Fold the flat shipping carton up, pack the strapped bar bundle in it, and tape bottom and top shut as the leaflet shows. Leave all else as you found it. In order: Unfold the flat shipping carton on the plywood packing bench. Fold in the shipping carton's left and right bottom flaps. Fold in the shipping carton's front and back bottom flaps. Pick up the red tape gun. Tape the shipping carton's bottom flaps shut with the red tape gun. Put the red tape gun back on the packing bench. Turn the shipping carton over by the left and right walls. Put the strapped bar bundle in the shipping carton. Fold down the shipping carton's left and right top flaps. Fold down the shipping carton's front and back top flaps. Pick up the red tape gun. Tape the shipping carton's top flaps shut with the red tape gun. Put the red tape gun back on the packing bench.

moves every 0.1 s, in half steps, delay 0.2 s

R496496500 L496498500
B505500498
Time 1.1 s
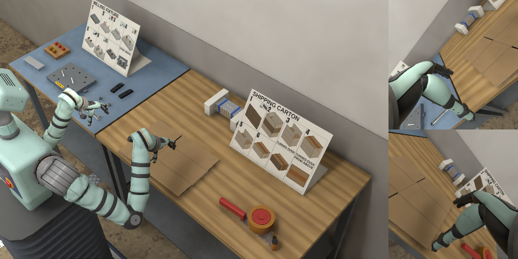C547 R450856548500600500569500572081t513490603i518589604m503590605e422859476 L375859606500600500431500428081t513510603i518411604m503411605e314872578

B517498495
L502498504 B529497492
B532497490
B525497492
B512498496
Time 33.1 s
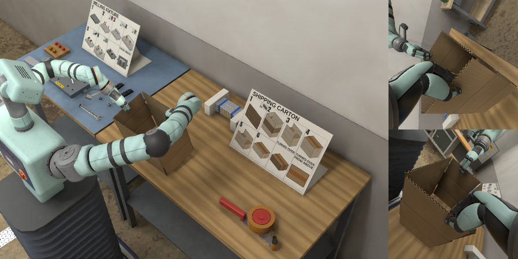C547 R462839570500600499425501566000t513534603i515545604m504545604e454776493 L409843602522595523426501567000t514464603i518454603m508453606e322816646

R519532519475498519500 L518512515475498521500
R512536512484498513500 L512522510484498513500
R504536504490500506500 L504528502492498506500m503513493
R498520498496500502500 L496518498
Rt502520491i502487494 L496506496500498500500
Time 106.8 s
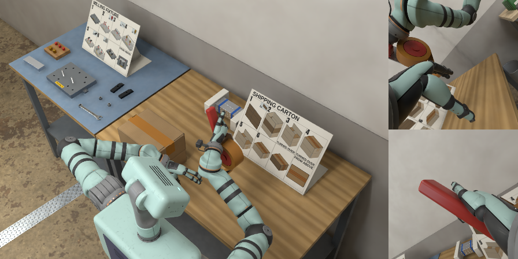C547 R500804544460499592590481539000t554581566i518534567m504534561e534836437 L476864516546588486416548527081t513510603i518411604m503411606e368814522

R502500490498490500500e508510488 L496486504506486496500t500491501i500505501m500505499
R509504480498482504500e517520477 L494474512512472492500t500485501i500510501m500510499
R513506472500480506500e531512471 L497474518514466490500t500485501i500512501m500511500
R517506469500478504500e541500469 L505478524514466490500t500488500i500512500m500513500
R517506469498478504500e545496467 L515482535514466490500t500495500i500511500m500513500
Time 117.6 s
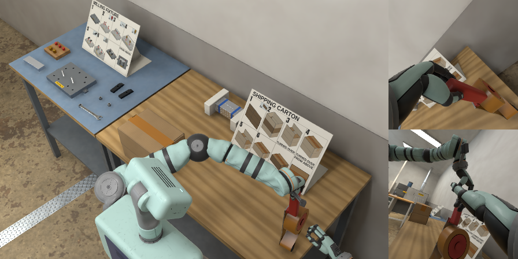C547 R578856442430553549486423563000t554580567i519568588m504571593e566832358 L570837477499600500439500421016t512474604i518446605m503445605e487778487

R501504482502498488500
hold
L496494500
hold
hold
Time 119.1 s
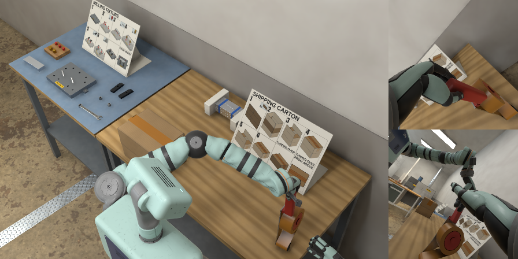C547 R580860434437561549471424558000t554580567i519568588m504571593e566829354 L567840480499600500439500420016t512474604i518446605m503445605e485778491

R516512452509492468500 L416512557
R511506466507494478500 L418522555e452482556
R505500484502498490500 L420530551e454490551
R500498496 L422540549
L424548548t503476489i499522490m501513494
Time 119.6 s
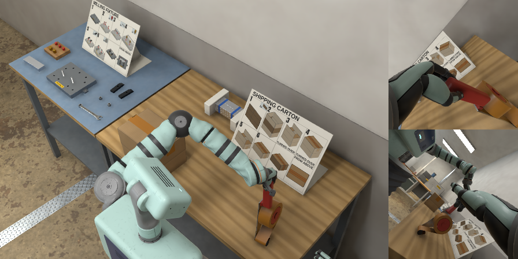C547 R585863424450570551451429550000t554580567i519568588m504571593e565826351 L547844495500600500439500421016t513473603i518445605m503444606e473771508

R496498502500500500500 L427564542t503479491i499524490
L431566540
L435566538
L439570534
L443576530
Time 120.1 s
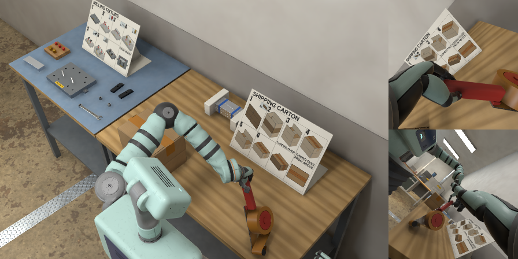C547 R585864424451570551451429550000t554580567i519568588m504571593e565826351 L528859507500600499439499421016t511471602i515443605m504442607e460774522

L447578528
L455582527t505477491m500516492
L461584523
L465588519e500564506
L471590517
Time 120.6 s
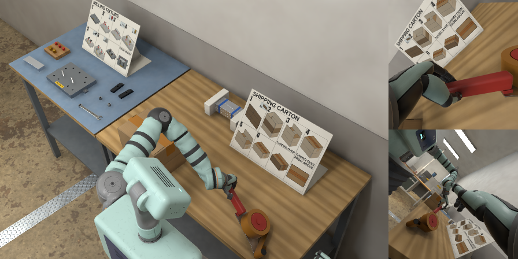C547 R585864424451571551451429551000t554580567i519568588m504571593e565826351 L515881515499600499439499421017t510473603i515444605m504442606e453788530

L480578511t507474489i502520492m500515493
L488558506t508473489m500513494
L492534502t504486496i501508498m500506498
L496512502t500499499i497498500m500499500
Lt500500499i497497500m500498500
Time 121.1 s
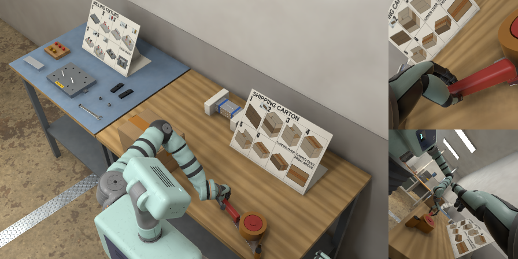C547 R585864424451571551451429551000t554580567i519568588m504571593e565826351 L510902519499600499439499421017t509476604i519449604m503444606e452805531

L498496500502498500500t500500499i498496500m500498500
Lt501501500i499497500m500498500
Lt500502500i499496500m500497500
Lt502510501i500490501m500492500
Lt503512501i501489501m500492500
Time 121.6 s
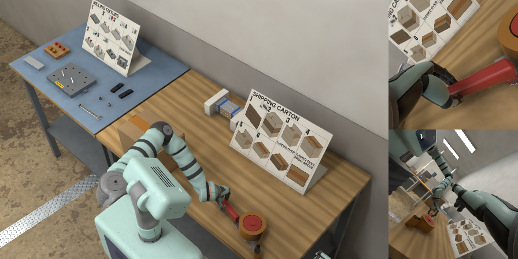C547 R585864424451570551451429550000t554580567i519568588m504571593e565826351 L510903519500600501440500420023t509478604i516444604m503440606e452807531

Lt503509501i502491501
Lm500498499
Lt501501500
Lt501500500
hold
L496496500
L496492500
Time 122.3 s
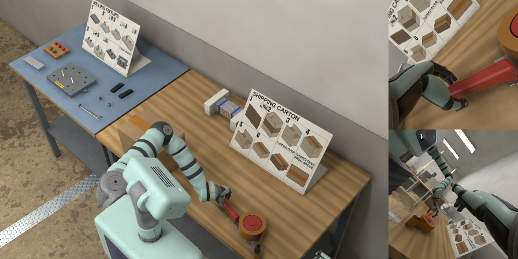C547 R585864424451570551451429550000t554580567i519568588m504571593e565826351 L510903519500600501440500420044t512489605i517433605m503433605e452807531

L498490500
L498480500
L498464500e500470502
L498440500e496450504
L498414500e488432506
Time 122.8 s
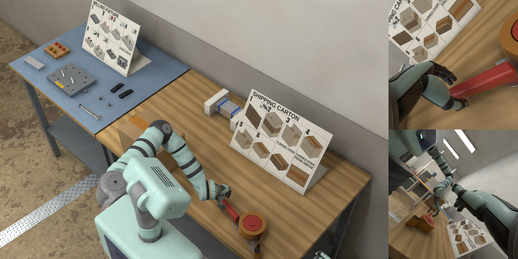C547 R585864424451570551451429550000t554580567i519568588m504571593e565826351 L510900519500600501440500420044t512489605i517433605m503433605e452805531

L496428498e488444504
L496466498
hold
hold
R498496500
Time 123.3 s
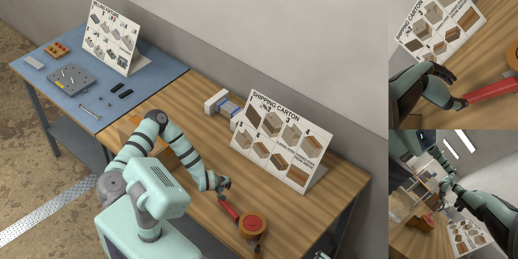C547 R585864424451570551451429550000t554580567i519568588m504571593e565826351 L510885519500600501440501420044t512489605i517433605m503433605e449793532

hold
hold
R498496498 L498500498
hold
hold
hold
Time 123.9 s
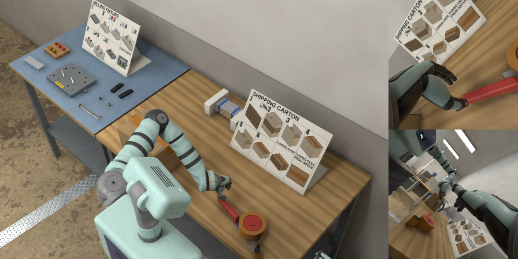C547 R585864424451570551451429550000t554580567i519568588m504571593e565826351 L510886519500600501440500420044t512489605i517433605m503433605e450793532

Rt503497502i500501503
Rt510481512i500505510m500503503
Rt505454528i499513516m500509508
Rt481431536i499518513m500515511
Rt456427526i499514506m500514509
Rt457450513
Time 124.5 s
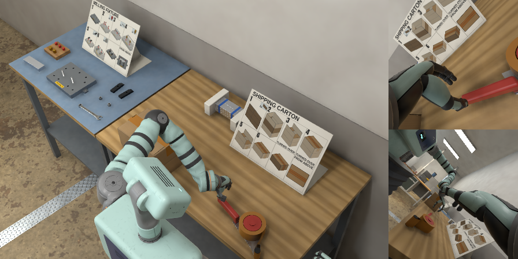C547 R585864424451570551451429550010t563555584i519578602m504577599e565826351 L510886519500600501440500420044t512489605i517433605m503433605e450793532

Rt472470500i499502499m500505501
Rt489486497i500502499m500502500
Rt493493498
Rt494497499
Rt495507501i500499500m500497500 L496496500500502498500t500497500i501503500m500502500
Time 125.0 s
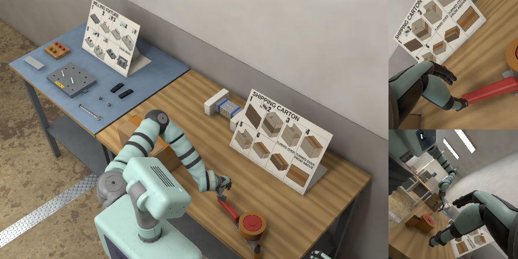C547 R585864424451570551451429550081t518491604i518586605m504589605e565826351 L510886519500600501440500420044t512489605i517433605m503433605e450793532

Rt498510501i500497500m500495500 L496482500500514492500t500495500i501505500m500505500
Rt499509501i500498500m500494500 L494466500500528488500t500495500
Rt500506500i500500499m500494500 L494462500501534484500t500495500i500505500m500505500
Rt500505500i500502498m500494500 L494464500501534482500t500495500i500505500m500505500
Rt500505500i500503498m500495500 L494468498499534484500t500495500i500505500m500505500
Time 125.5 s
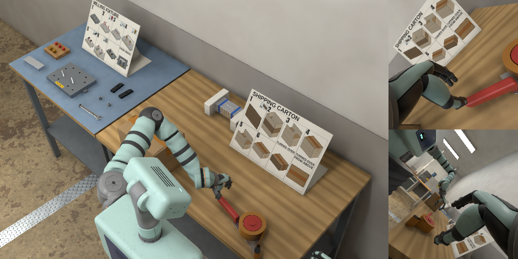C547 R585864424451570551451429550071t513499604i517580607m504584605e565826351 L510881519506600501429505430035t513485605i518437605m503437605e445791534

Rt500506500i500508498m500495500 L494470498499532484500t500495500i500505500m500505500e452486510
Rt500506500m500495500 L494470498499532482500t500495500i500505500m500505500
Rt500505500m500495500 L494472496499534482500t500495500i500506500m500505500
Rt500505500m500495500 L494474494499534482500t500495500i500506500m500505500
Rt500504500m500495500 L492474494499532482500t500495500i500506500m500505500
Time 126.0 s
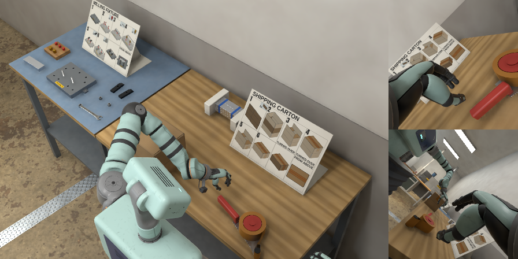C547 R585864424451570551451429550062t513506604i517585606m504577605e566826351 L509873518521598496412517455021t513478605i518444605m503444605e430788538

Rt500504500m500495500 L492476494499532482500t500495500i500506500m500505500
Rt500504500m500495500 L494478492499534482500t500495500i500506500m500505500
Rm500495500 L494478490499534482500t500494500i500506500m500505500
Rt500503500m500495500 L494478490499532482500t500494500i500506500m500505500
Rt500503500m500495500 L494478488499532480500t500494500m500505500
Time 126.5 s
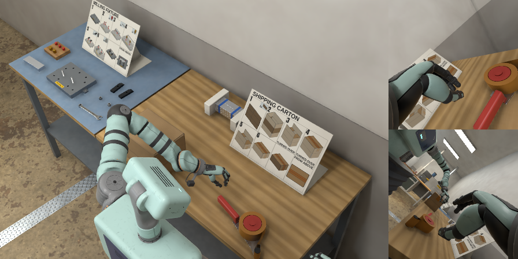C547 R585863424451570551451429550053t513512604i517587605m504569605e566826351 L509867515534593487407532484006t513471605i518453606m503452605e416791539

Rm500495500 L494478488499532480500t500494499m500505500
Rt500503500m500495500 L494478488501532482500t501491497i499507498m500503499
Rm500495500 L496478486501532482500t502481492i498514494m500506497
Rt499502500m500495500 L497478484499532480500t503479490i498516493m501506496
Rt499503500m500495500 L495478484499532480500t502488495i499509496m500503498
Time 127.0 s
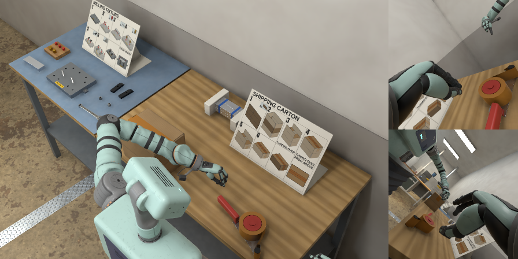C547 R585863424451571551451429550046t513516604i517587605m504562605e566826351 L508861512543587475413547513000t513464604i518457606m503458605e404803539

Rm499495500 L495476484499532480500t501498499i500503499m500499500
Rt500503500m499495500 L497476484499532480500t501500499i500501499
Rt500503500m500495500 L499476484499532480500i500502499e508544492
Rt500503500m500495500 L498474486501530480500i500502499
Rt500503500m500495500 L496474486501530480500
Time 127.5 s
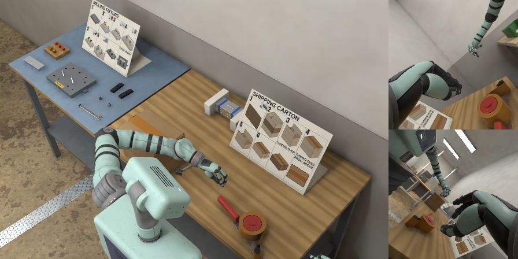C547 R585863424451571551451429551039t512519605i517587605m503555605e566826351 L507855507548578460431562537000t511464603i518458605m503457605e401818536

Rt500503500m500495500 L496476488501530482500
Rt500503500m500495500 L498484492500518488500
Rt500503500m500495500 L498492496500506496500
Rt500503500m500495500
Rt500503500m500495500
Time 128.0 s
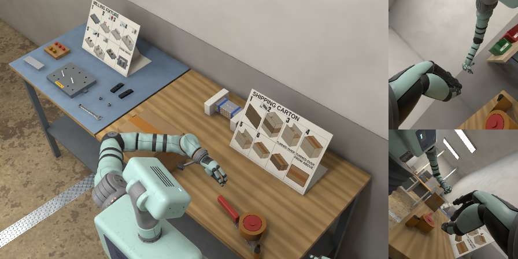C547 R585864424451571551451429551032t513523605i517587605m503547605e566826351 L507850504549571450451570551000t512464603i519458605m503458604e405824536

Rt500503500 L498498500
Rt500504500
B500501500
Rt500504500 B500506500
Rt500504500 B501513500
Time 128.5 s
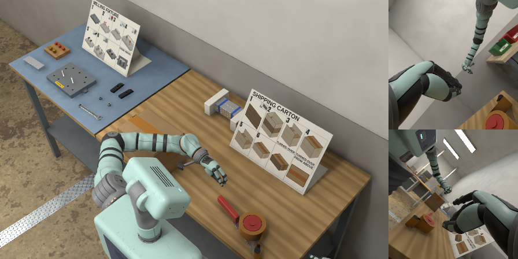C547 R585864424451571551451429551024t513527605i517587605m503542605e566826351 L507850504549571450450570551000t512464603i519458605m503458604e405824536

Rt500504500 B501520500
Rt500504500 B501526500
Rt500504500 B501533500
Rt500504500 B502539500
Rt500503499i500498501m500499500 B502544500
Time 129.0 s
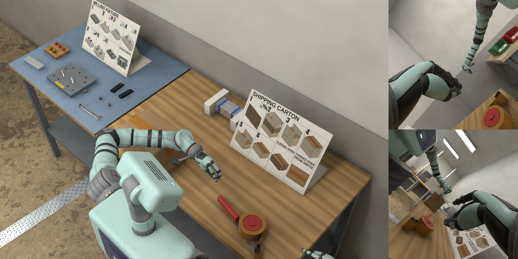C547 R578864431451570551451429550019t513533605i517587605m503542605e560826357 L501850511549571450450570551000t512464603i519458605m503458604e399824542

Rt501512495i500490503m500496498 B502549500
Rt500502500i500496500m500500499 B502554500
Rm500501500 B502558500
Ri500501499 B502562500
Ri500498500 B503566501
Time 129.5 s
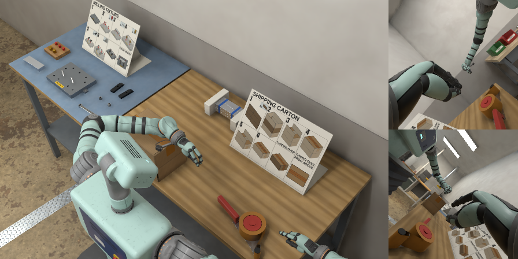C547 R561864451450570551451429550008t514540603i517580607m503541605e543826376 L483850531549572450450570552000t512464603i519458605m503458604e382824561

Rt499499500i500496500 B503568501
B503569500
Ri500497499 B503571500
Ri500497500 B503572500
Ri500496500 B503572500
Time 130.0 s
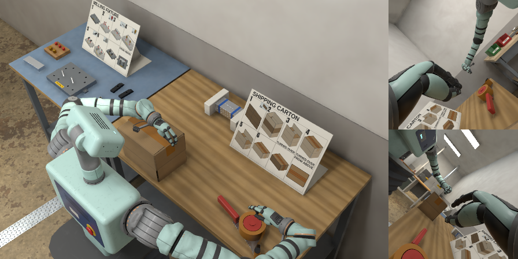C547 R535864479451571551451429550009t514538604i517577606m503542605e519826403 L458850559549571450450570551000t512464603i519458605m503458604e358824588

Ri500495500 B503571500
Li499503499 B503569500
Ri500496500 B503567500
Ri500495500 B502565500
Ri500495500 B502561500
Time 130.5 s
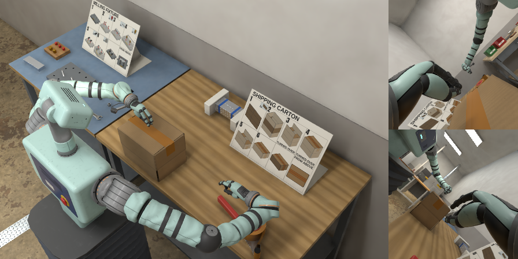C547 R509863508451571551451429551006t514538604i517572605m503542605e492826432 L431850588549571450450570551000t512464603i519458605m503458604e331824617

Ri500495500 B503557500
Ri500495500 B502553500
Ri500495500 B502549500
Ri500495500 Li500502499 B502543501
Ri500495500 B501537501
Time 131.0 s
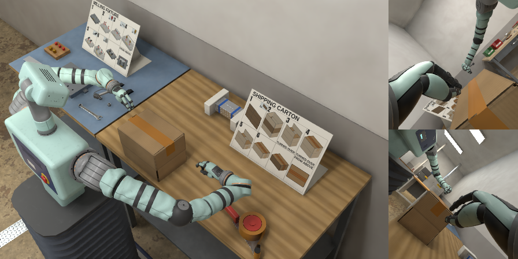C547 R487863532451571551451429551003t514538604i517565605m503542605e470826457 L409850612549571450450570551000t512464603i518458605m503458604e309824641

Ri500495500 B501531500
Ri500495500 B501525500
Ri500495500 B501518500
Ri500495500 B501511500
Ri500495500 B500505500
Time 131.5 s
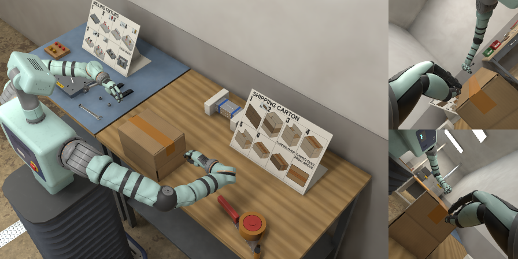C547 R475863545451571551450429551000t514538604i517557605m503542605e457826471 L397850625549571450450570551000t512464603i519458605m503458604e296824656

Ri500495500
Ri500495500
Ri500494500
Ri500494500
Ri500494500
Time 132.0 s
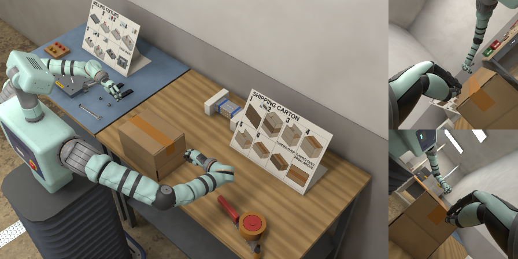C547 R474864546450570551451429550000t513538604i517550606m503542605e455826473 L396850626549571450450570551000t512464603i519458605m503458604e293824658

Ri500494499
Rt500504498i500496498m500498499
Rt500504498
Rt500505499
R496498500t500504499 L498500498
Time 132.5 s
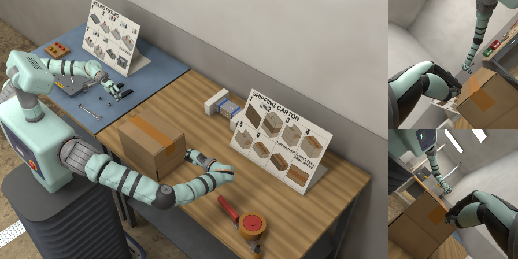C547 R474863546450571551451429550000t513537604i518545606m503541605e455826473 L396850626549571450450570551000t512464603i519458605m503458604e294824658

R492508506 L500520496
R486520514 L502544494
R479528521500498500500 L504566490500498500500
R477534525 L504580488
R477538525500498500500 L504584488502498500500
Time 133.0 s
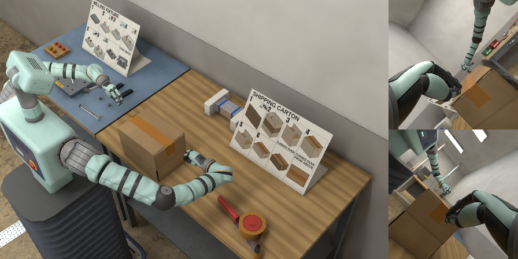C547 R472867548450570551451429550000t513538604i518546605m503541605e455828474 L397857625549571450450570551000t512464603i519458605m503458604e295827657

R473538525 L509582484
R463534537 L523564469t501497500
R450528546 L539540455
R455522541 L541524457
R465514531 L533514467m500501500
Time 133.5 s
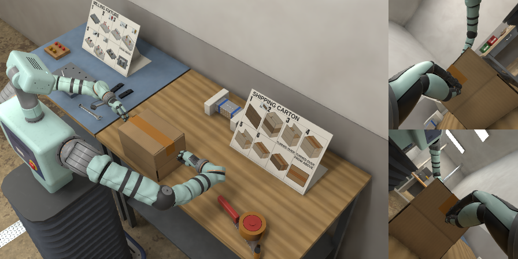C547 R464878558449570550450429550000t513538604i518546605m503541605e453835479 L402878619549571450450570551000t512464603i519458605m503458604e300840652

R473504523 L521506477
R482498513 L513500484500498500500
R490496506 L504496490t501498499
hold
R494498502
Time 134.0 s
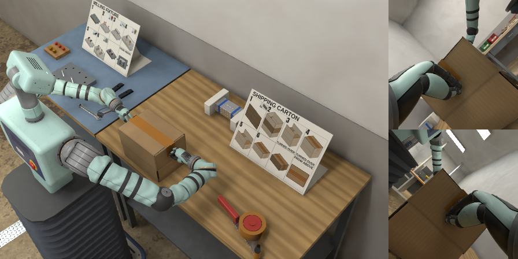C547 R457881564450570550450429550000t513537604i518545605m503539604e452839481 L409881612550572451449570550000t512464604i519457605m503460604e308844649

Ri500499500 L500498498
R496498502502498498500 Lm500497501
R494490502506498496500 L500492498504500494500
R494482502512500492500t500504499 L498482496508502486500
R494474500522500487500m500502501 L498472496513502478500
R494468498531498483500t500504498 L498466496517502471500
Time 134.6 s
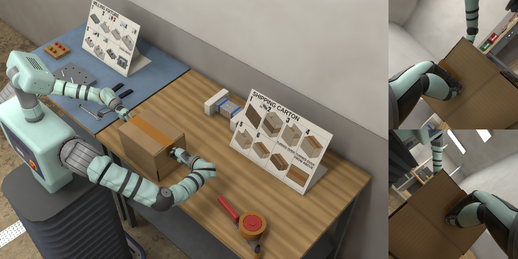C547 R457880565451570552449428547000t513537604i518544605m503538604e452839480 L409880612552571452451570552000t512465604i519458605m504461603e308844649

R496468500533496483500 L498468496519502467500
R496474502533496483500 L498476498519504467500
R498482502533496481500 L500482500519504469500t500497499
R500486502533496481500t500504499i500501500 L502486500519504469500
R500478504533496483500 L502478500519506469500
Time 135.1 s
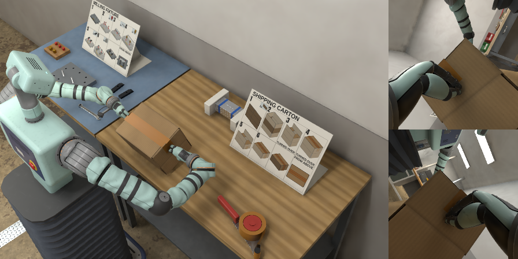C547 R457873565460560569436427526000t513536604i518544605m503539604e450839477 L410873612570561462473572564000t512465604i519458605m504460603e304847647

R500466504533496481500 L502466500519506469500
R500470502533494481500t500503498 L502470500521508467500
R500484504533494481500 L504482500521508469500t500498499i500501500
R502494506531494481500 L506492502519508469500
R502496506531492479500i501502501 L504498502519508469500
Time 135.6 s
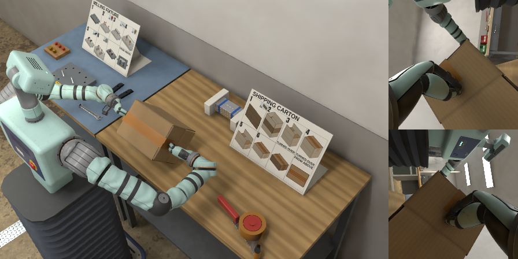C547 R459867566466543584423436502000t513536604i518544604m503540604e449840477 L411867613583544467497563578000t512465604i519459605m504459604e304850645

R502498506531492479500 L504500504521508469500
R502498506531492479500 L506500504523508471500i500499500
R502498506531492479500 L506498504523508471500
R504500506529492477500t499503499 L506496504521510471500
R504498508529490477500 L508496504523510473500
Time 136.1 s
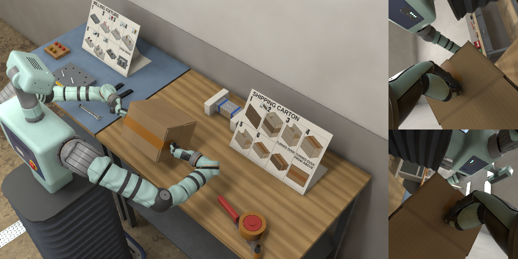C547 R460866567466524591413454480000t513536603i518543604m503540604e450842482 L413867615591526468519544588000t511465604i519460604m503459604e307852643

R504498508529490477500 L508498504523510473500
R504498508527490477500 L506498504523510473500
R504496508527490477500t500503499 L508496504525510473500t501498499
R504496508527490475500 L508496504525512473500
R504498510527492475500 L508496504525512473500i501498501
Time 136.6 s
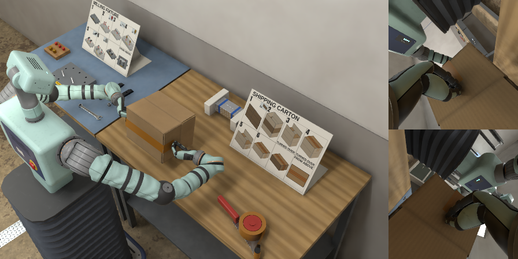C547 R463866569462508592409481463000t512536603i518543604m503540605e452841489 L415867616592509463535518592000t511465604i518460604m503458604e313851643

R504496510527492475500 L508496504525510475500t500498499
R504494510527490475500 L508494504527510475500
R502496508525490473500 L508494504527510475500
R502496508523490473500 L510496504527512475500
R504500510523490473500 L510500502527512477500
